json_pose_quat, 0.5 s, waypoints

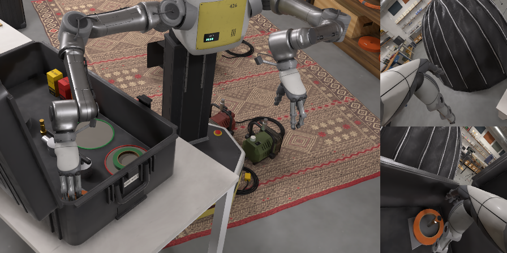R 591 -759 153, 4 0 -100, 97 -26 4, 104, tips 8 -15 130, 25 118 132, 7 118 132, -11 119 128. L 691 -74 312, 0 0 -100, -100 0 0, 104, tips 9 10 133, 26 -112 135, 6 -113 135, -11 -43 71. Camera 1631 -963 1316, -65 37 -66, 44 89 7
{"right": {"position": [0.591, -0.759, 0.153], "rotation": [0.013, 0.793, 0.609, 0.013], "gripper": 0.104, "thumb": [0.008, -0.015, 0.130], "index": [0.025, 0.118, 0.132], "middle": [0.007, 0.118, 0.132], "ring": [-0.011, 0.119, 0.128]}, "left": {"position": [0.691, -0.074, 0.312], "rotation": [0.000, -0.707, 0.707, 0.002], "gripper": 0.104, "thumb": [0.009, 0.010, 0.133], "index": [0.026, -0.112, 0.135], "middle": [0.006, -0.113, 0.135], "ring": [-0.011, -0.043, 0.071]}}

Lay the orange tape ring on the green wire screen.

{"right": {"position": [0.591, -0.759, 0.079], "rotation": [0.017, 0.793, 0.609, 0.011], "thumb": [0.008, -0.014, 0.131], "index": [0.025, 0.116, 0.133], "middle": [0.007, 0.116, 0.133], "ring": [-0.011, 0.118, 0.129]}, "left": {"position": [0.691, -0.074, 0.311], "rotation": [0.000, -0.707, 0.707, 0.001]}}
